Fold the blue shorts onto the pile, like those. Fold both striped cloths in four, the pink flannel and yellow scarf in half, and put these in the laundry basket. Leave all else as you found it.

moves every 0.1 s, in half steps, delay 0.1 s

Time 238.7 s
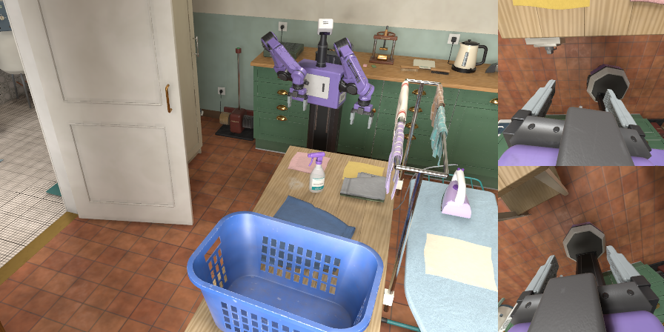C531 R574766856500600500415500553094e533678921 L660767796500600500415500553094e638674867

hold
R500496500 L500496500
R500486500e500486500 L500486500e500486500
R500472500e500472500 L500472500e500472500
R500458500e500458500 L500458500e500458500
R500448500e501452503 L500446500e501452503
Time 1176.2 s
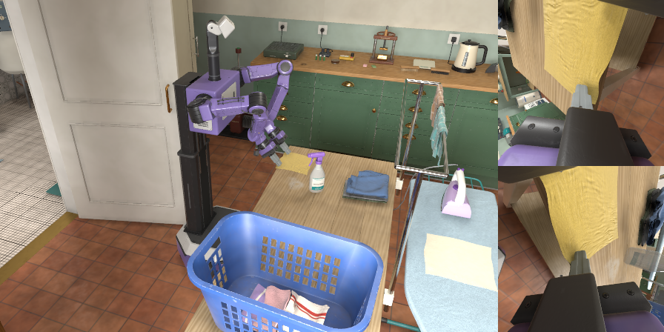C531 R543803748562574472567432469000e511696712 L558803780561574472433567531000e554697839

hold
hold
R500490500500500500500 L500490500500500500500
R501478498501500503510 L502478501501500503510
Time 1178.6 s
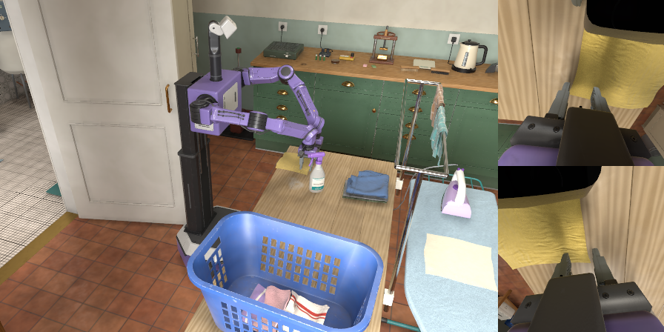C531 R576801732499600501594502466042e509711697 L588801764498600501407498537042e553699822

hold
hold
R498500499 L502500501
hold
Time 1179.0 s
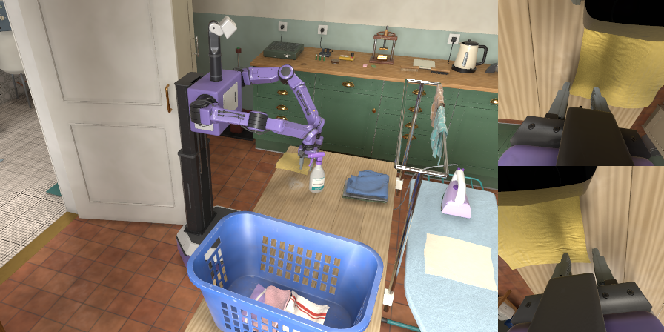C531 R576801732499600501594501466042e509711697 L589801764498600501407498537042e553699823

hold
hold
R496512498 L500510500500504500503
R493522497499500502500 L502520501500506500500
R493526497 L502524501500506500500
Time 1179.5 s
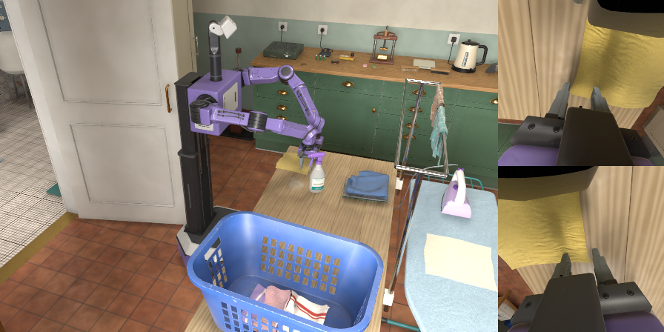C531 R576802732499600501594501466042e509712697 L589802764498600501408498538045e553701822

R496520498 L502520501
R498512499
R498504499500500500497 L500504500501500498494
R497502501 L497502501
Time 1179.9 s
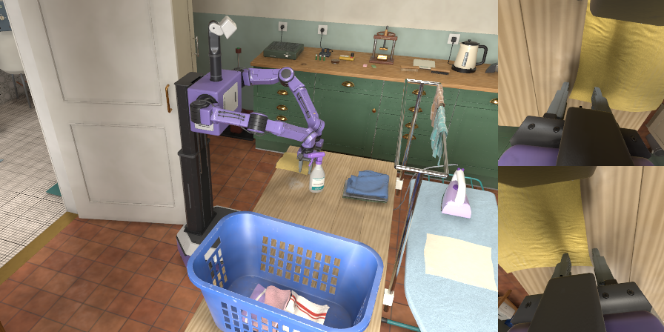C531 R575805732498600501594502466042e509714697 L589805764498600501408498540045e553702822

R497502501500500500494 L495502502500500500491
R495502502 L495502502
R495502502500500500492 L494502504500500500492
R492502503 L494502504
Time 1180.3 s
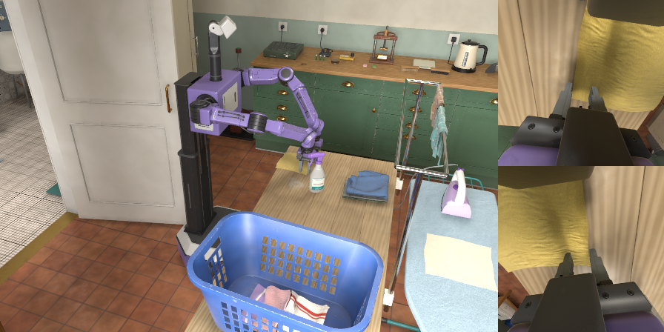C531 R574805732498600501594502466026e509713697 L588805764498600501408498540027e553701822

R493502501500500500497 L494502504500500500496
R493502501 L494504504
R495502502500500500494 L494504504500500500494
R494502504 L492504503
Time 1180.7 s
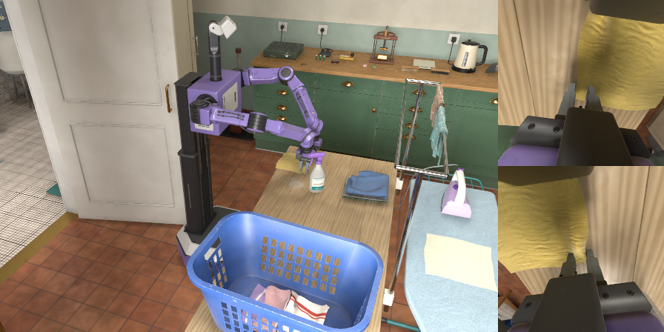C531 R573805732498600501594502466023e509712696 L587805765498600501408498540023e553701822

R494502504500500500495 L492504503500500500493
R492502503 L493504506
R493502501500500500496 L493504506502500501497
R493502501 L494504504
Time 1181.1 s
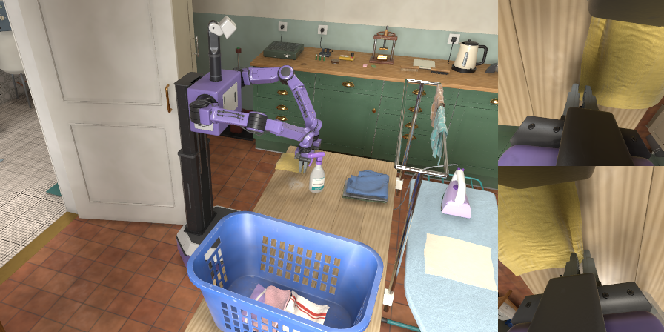C531 R572805733498600501594502466006e508711695 L586805765499600500408499540009e553700823

R495504502500500500497 L494504504500500500496
R495504502 L494504504
R493504501500500500505 L493506506
hold
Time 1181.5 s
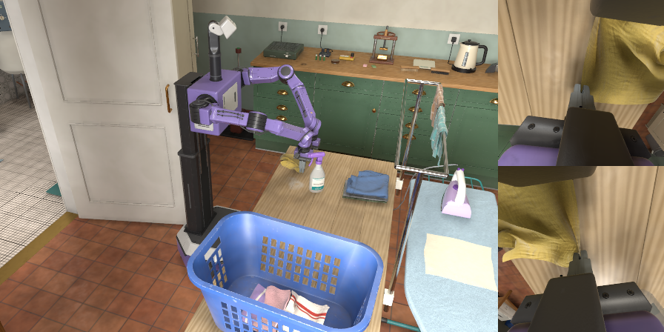C531 R571805733498600501594502466003e508711695 L585805766499600501408499540004e553699824

R498504499499500502497
L497506501502500501508
L499506502502500501490
hold
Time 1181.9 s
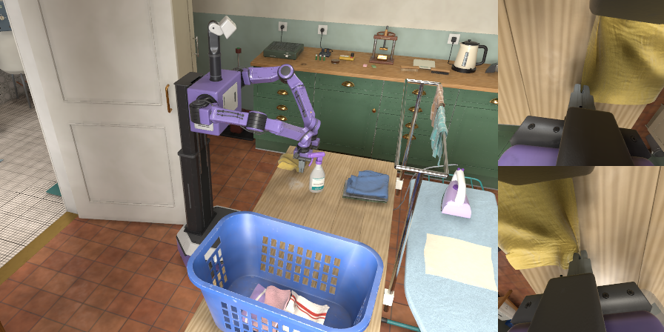C531 R570805733498600500594502466002e508711695 L584805766499600501408498540001e553699823

L500504500
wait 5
R503502499 L505504498
R506502496 L512504497
R511502494501500498500e499512497 L520504496
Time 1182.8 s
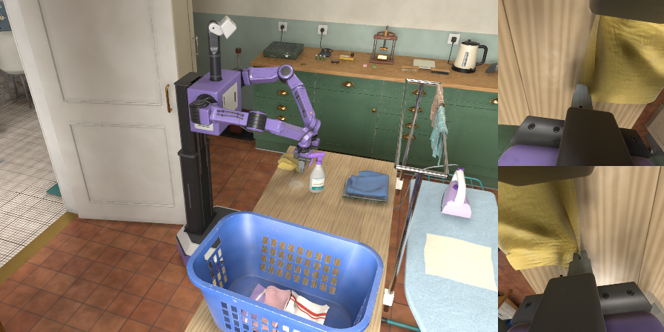C531 R571805733498600500594502466002e508711695 L585805766498600501408498540000e553699823

R514500493 L525504494498500499500
R517500492 L529504494
R519498493499500497500 L532504493499500497500
R519498493 L531504495e501522494
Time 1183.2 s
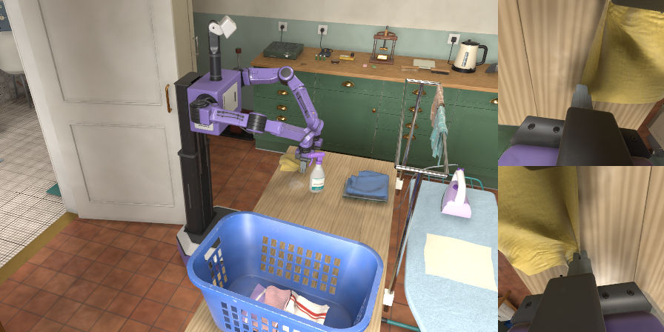C531 R573805732499600501594501466002e508713695 L590805764499600500408499540000e553702822

R517498492 L529504494
R512498492 L526504496
R510498493 L521504497
L513504500501500498500
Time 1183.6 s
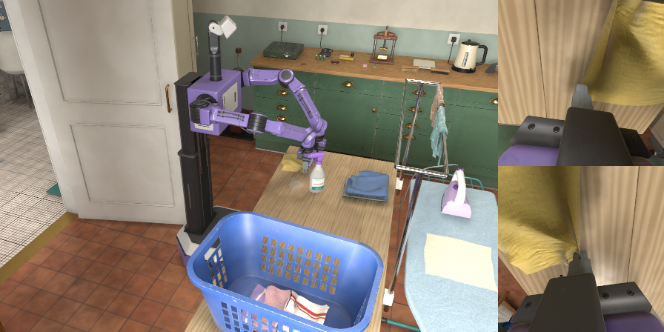C531 R576804731500600501594500466002e509713696 L594805763499600500408499540000e553705820

hold
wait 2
L504496502
L503490503501500498526
L492490503500504500500
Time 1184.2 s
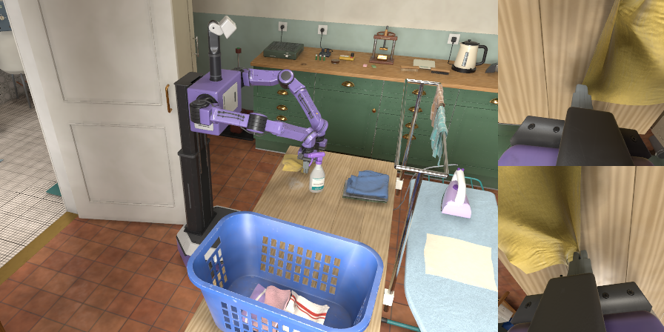C531 R576804731500600500594500466002e509713696 L595805763500600500408500540000e553704820

L479492502500508500540
L471494502500510500526
L472496503500510500500
L481500502
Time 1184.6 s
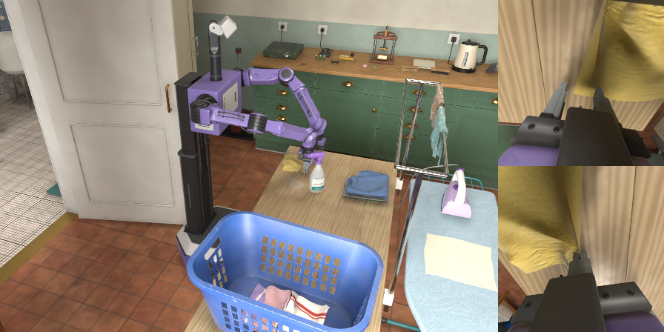C531 R576804731500600500594500466002e509713696 L591803764500600500410500545052e553701822

L493502501
L497506501
L500512500
R500500500 L500512500
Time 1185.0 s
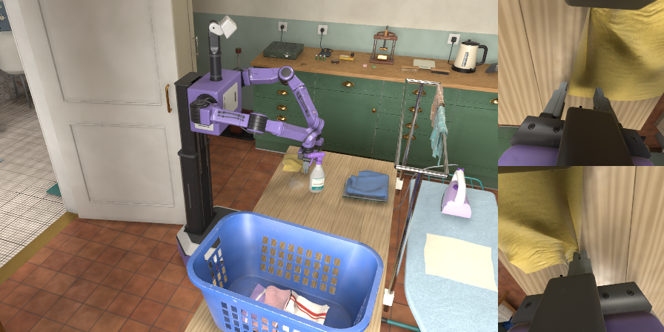C531 R576804731500600500594500466002e509713696 L590804764500600500411500546052e553701822

L500510500
hold
hold
hold
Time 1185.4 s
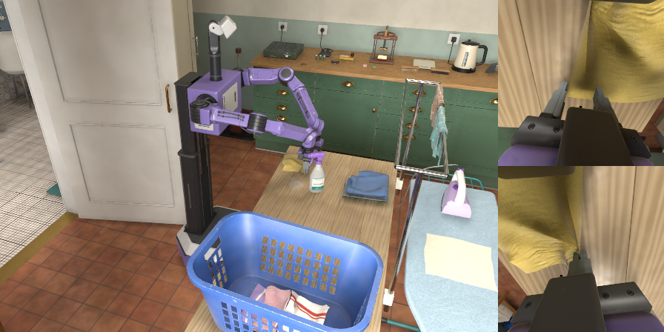C531 R576804731500600500594500466002e509713696 L590805764500600500411500546052e553702822

L497504501500500500495
L495504502500500500490
L494504504
L494504504500500500493
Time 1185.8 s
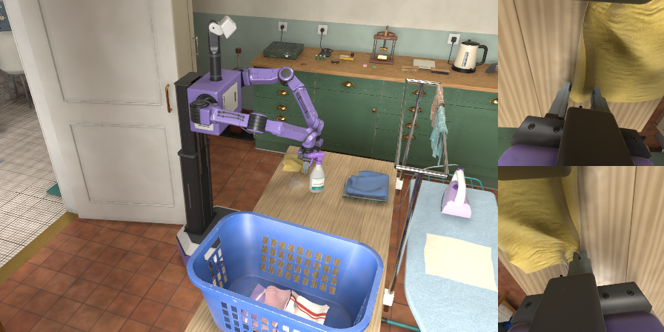C531 R576804731500600500594500466002e509713696 L589805764500600500411499546042e553702822

L494504504
L495504502500500500497
L494504504
L494504504500500500494
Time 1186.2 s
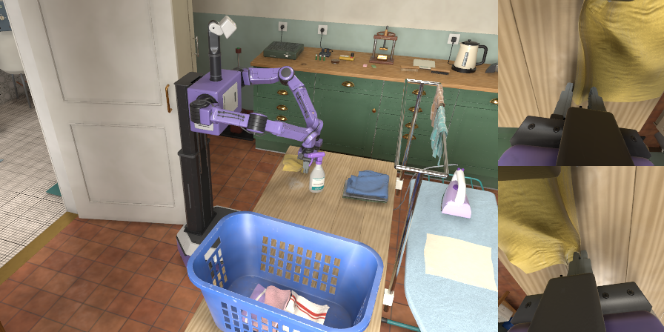C531 R576804731500600500594500466002e509713696 L588805765500600500411499546032e553701823

L493504506
L494504504500500500496
L492504503
L492504503500500500495
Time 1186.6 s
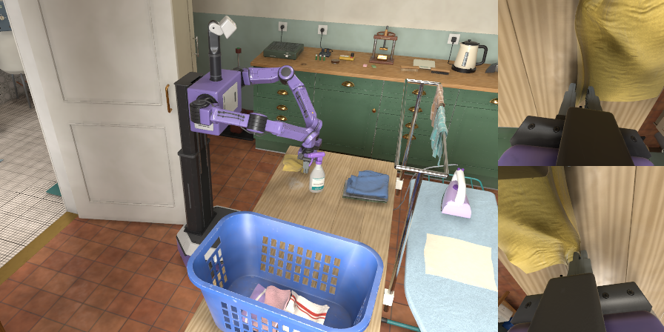C531 R576804731500600500594500466002e509713696 L587805765500600500411500546022e553700823

L491504505
L494504504500500500495
L494504504
L494504504500500500497
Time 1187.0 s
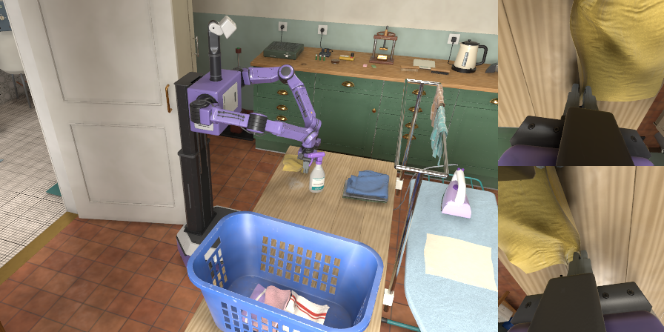C531 R576804731500600500594500466002e509713696 L586805766500600500411500546011e553699824

L493504506
L493504506500500500497
L493504506
L494504504500500500504
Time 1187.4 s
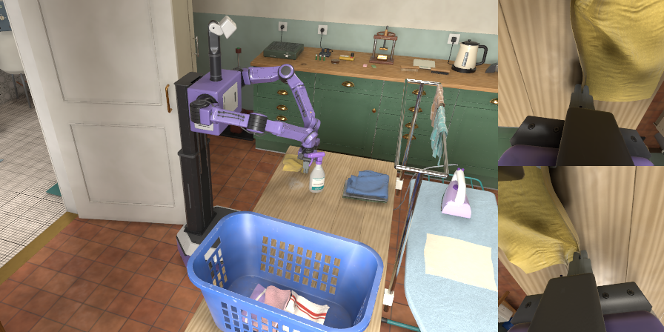C531 R576804731500600501594500466002e509713696 L585805766500600500411500546002e553698825

L494504504
R501500498498500499500
L498504504502500501500
L499506502502500501495
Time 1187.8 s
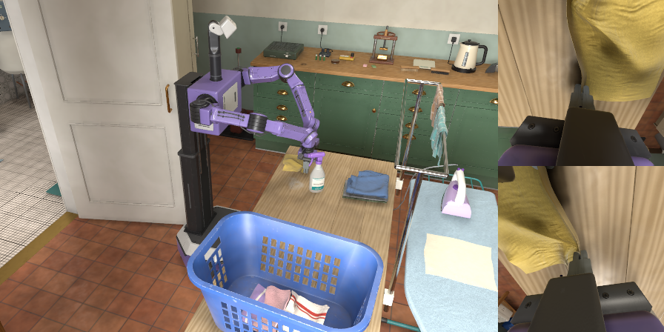C531 R576804731500600500594500466002e509713697 L584805767500600500411500546003e553698825

hold
hold
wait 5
R500488500 L497496503500498500500e501498507
R500474500499498497500 L492488503499494497500e499486511
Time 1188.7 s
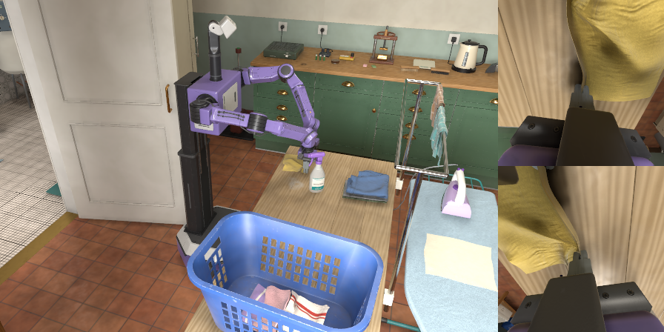C531 R576804731500600500594500466002e509713697 L584805766500600500411500546002e553698824

R499460502498496495500 L489476504498490495500e496470514
R495452502498494495500 L484466506496488494500e494460513
R488444503497494492500 L479460508497488492500e491452516
R480440506496496489500 L473458510496488489500
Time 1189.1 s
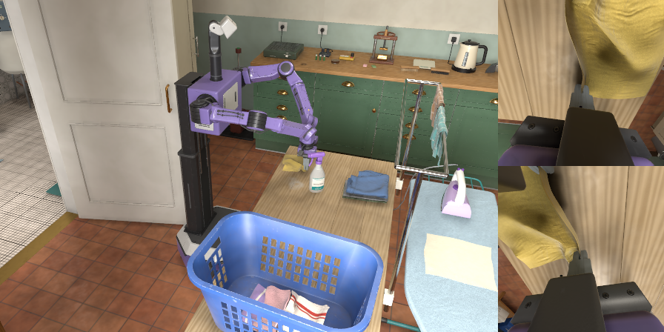C531 R576797731503600499595497469002e507706693 L582800767503600498409504541002e552691828

R470442508495496487500 L471458511497488488500
R464444512495496487500 L469458514497488488500
R464450512496498489500 L470462513498488490500
R466458513497498492500e481458480 L473468512498490490500
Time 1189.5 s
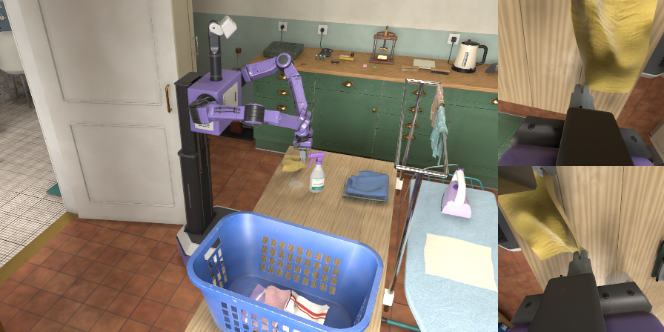C531 R571786733512599497595488472002e504694688 L577792769511599496406512533002e549680830

R469468510497498492500 L479474508499492493500
R474474508 L484480506498494495500
R485484504497500497500 L491488505
hold
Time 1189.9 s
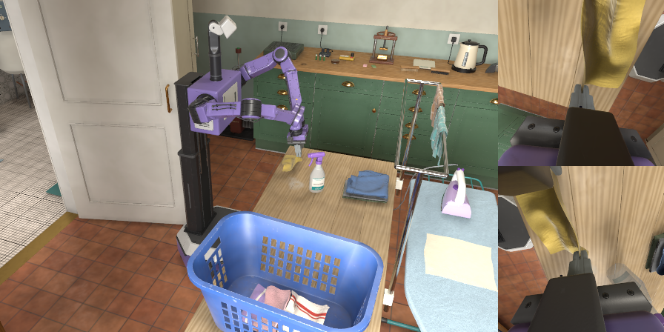C531 R565780735516599496595483473002e501689686 L573788770516599495406517528002e546674830

L499500502501500498500
R500500500500500500500
hold
hold
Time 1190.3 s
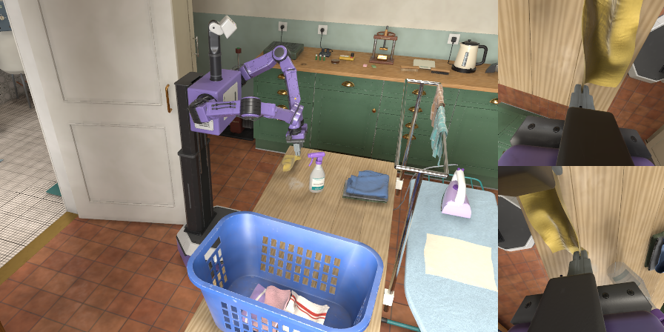C531 R565780735516599495595483473002e501689686 L573787771517598495406518528002e545673829

hold
R490490502 L491490505502502501500
R480480506499502502500 L483480508501502503500
R469468510501502503500 L475468511501502503500e490480526
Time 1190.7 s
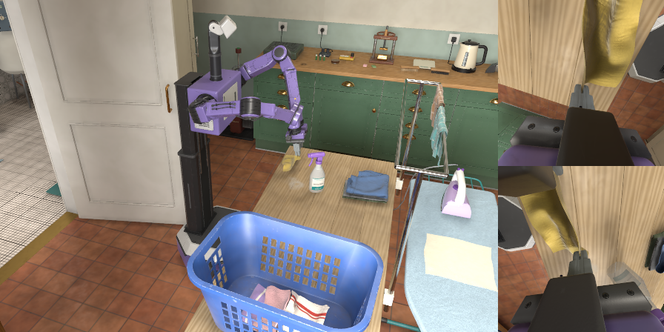C531 R564780736517599495595483473002e501689686 L572787771517598495406517529002e545673830

R460462515501504503500 L466464515501502503500
R450458517500504504500e480468491 L459458517503504503500
R444456521500504504500 L453456520502504505500
R440456521503504508500 L451456521504504506500
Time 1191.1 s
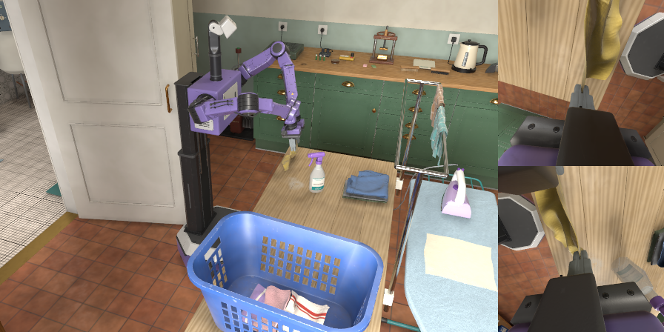C531 R556772739515599495594485471002e497681684 L565779773515599495406515531002e541667836

R437458522503504508500 L451458521503502508500
R440464521502504510500 L451464519505502509500
R445470519502504510500e484476497 L456470519505502509500
R456474515501504507500e486484496 L464476516504502506500
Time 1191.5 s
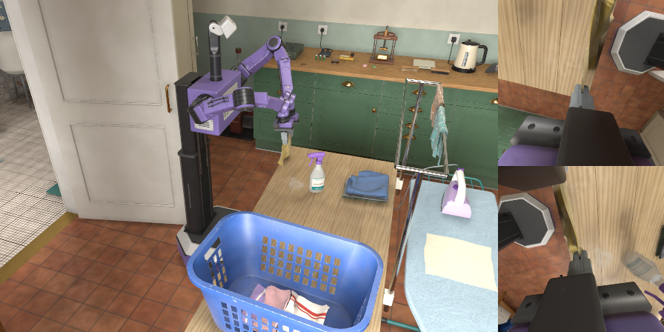C531 R545765743510599497594489468002e493675683 L556772777510599496406510533002e537662842

R464480512502504505500 L472482513502502505500
R477488507500502504500 L483490508
R488496503 L491496505
hold
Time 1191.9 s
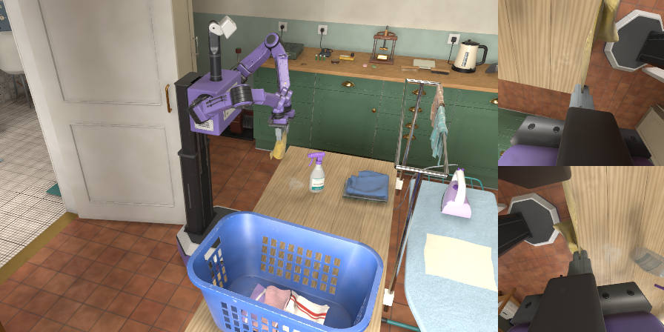C531 R539761745507600498594493466002e491673683 L551768779507600497406508534002e535660845

hold
hold
hold
hold
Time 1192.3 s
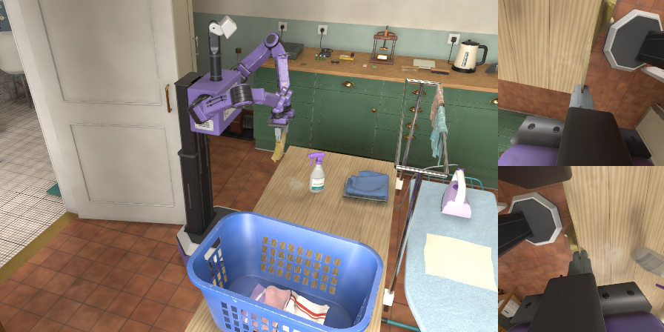C531 R539761745506600498594493466002e491673683 L551768779507600497406507534002e535660845

hold
hold
hold
hold
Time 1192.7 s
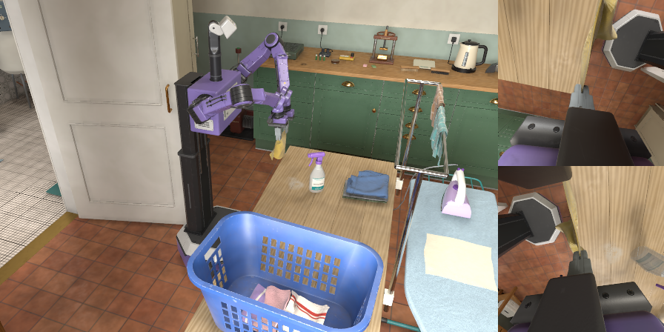C531 R539761745507600498594493466002e491673683 L551768779507600497406507534002e535660845

hold
hold
hold
hold
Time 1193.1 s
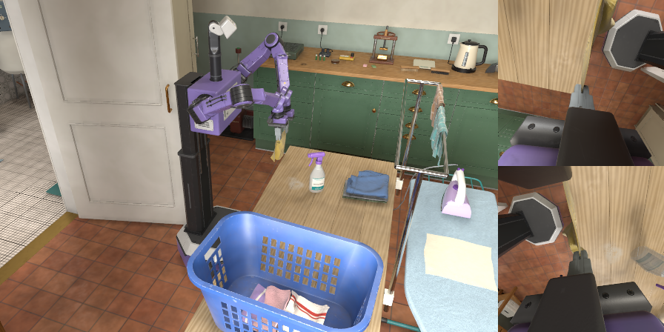C531 R539761745507600498594493466002e491673683 L551768779507600497406507534002e535660845

hold
hold
hold
hold
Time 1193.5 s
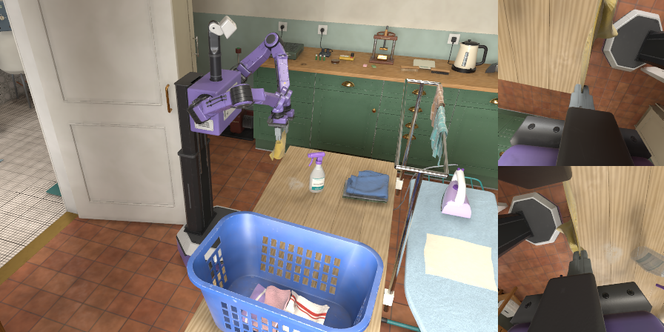C531 R539761745507600498594493466002e491673683 L551768779507600497406507534002e535660845

hold
hold
hold
hold
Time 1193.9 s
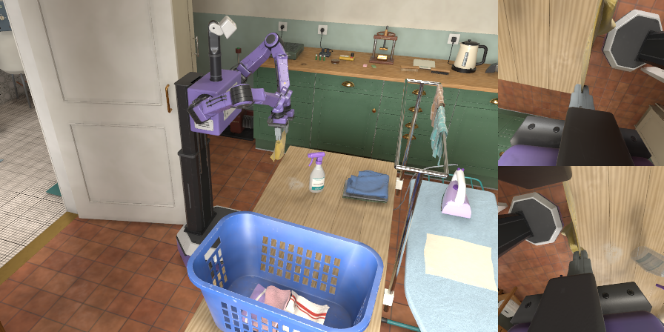C531 R539761745507600498594493466002e491673683 L551768779507600497406507534002e535660845

hold
hold
hold
hold
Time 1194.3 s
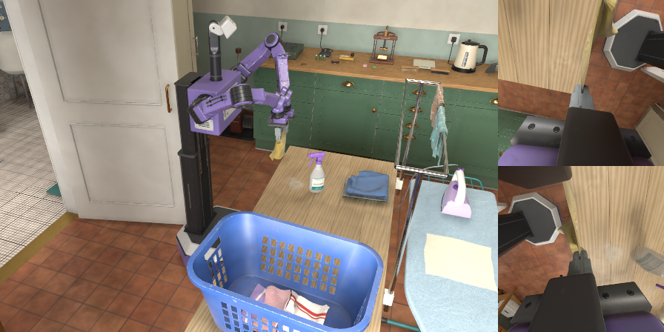C531 R539761745507600498594493466002e491673683 L551768779507600497406507534002e535660845

hold
hold
hold
hold
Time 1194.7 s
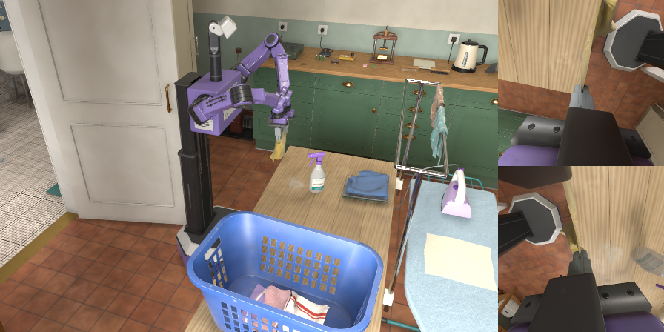C531 R539761745507600498594493466002e491673683 L551768779507600497406507534002e535660845

hold
hold
hold
hold
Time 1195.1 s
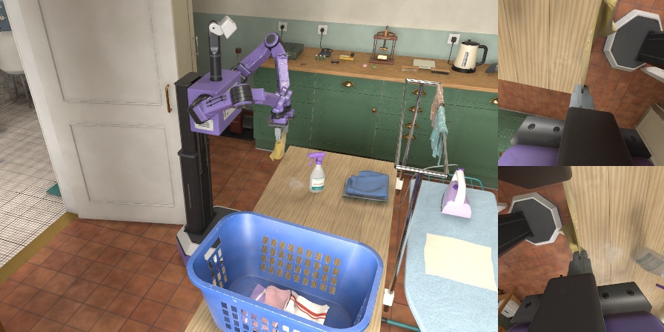C531 R539761745507600498594493466002e491673683 L551768779507600497406507534002e535660845

hold
hold
hold
hold
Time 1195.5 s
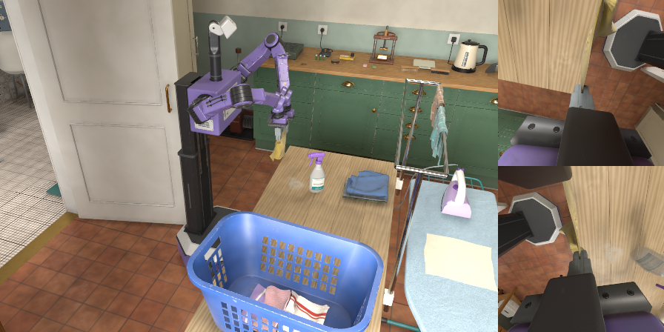C531 R539761745507600498594493466002e491673683 L551768779507600497406507534002e535660845

hold
hold
hold
R493514501501500503500 L492506503502500501500
R485528504 L483512508503500503500
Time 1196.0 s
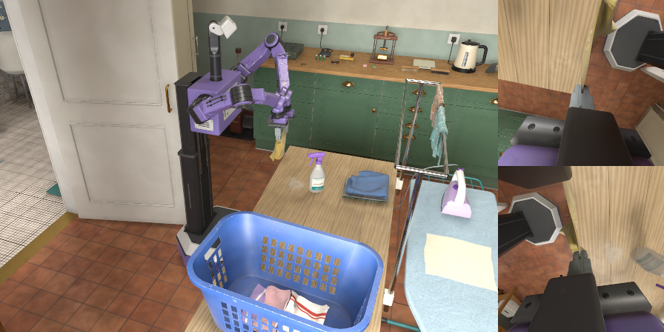C531 R539761745506600498594493466002e491673683 L551768779507600497406507534002e535660845

R482540505502500505500 L481516507502500505500
R485544504502500505500 L486520507502500505500
R495548502501500507500 L494524504504500506500
R502552501501500507500e522534501 L499526502504500506500e520520490
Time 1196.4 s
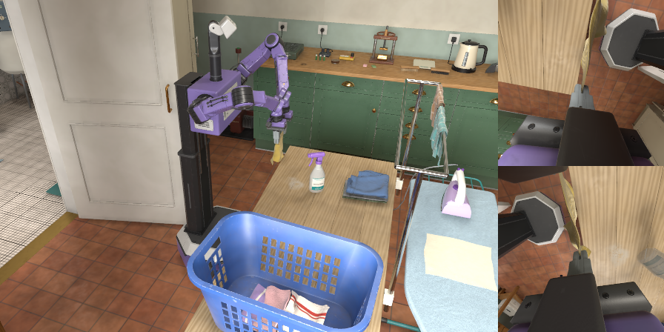C531 R536769746503600499594496466002e494677684 L548771781504600499406504534002e536661843

R511548496503500508500 L506528496503500508500
R517542492504500506500 L514528493503498508500
R532534488504500506500 L529528489503498508500
R542530484503500508500 L545528483501500507500
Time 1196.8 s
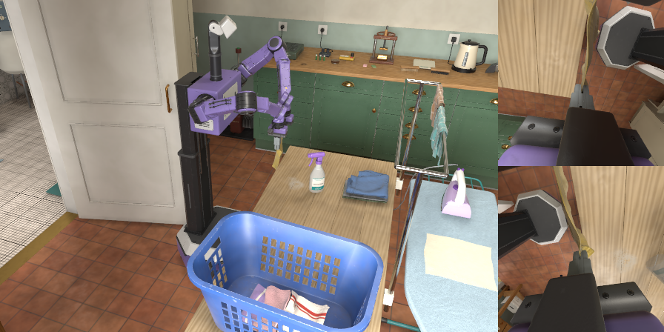C531 R538777745498600500594502466002e498683684 L550777780499600501406498534002e541666841

R553530480503500508500 L555530481501500507500
R556532479503500508500 L558534480503500508500
R553534480e517546506 L553536480
R548536482501500503500 L548538482500500504500
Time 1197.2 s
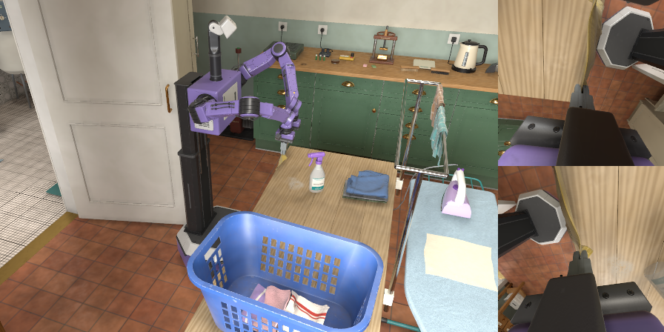C531 R547782742494600502594507466002e501689685 L558782777494600502406494534002e545673838

R545538483501500503500 L542538484501500503500
R542538484501500503500 L542540484501500503500
R540538485 L542540486
R539538487 L540540485e516548483
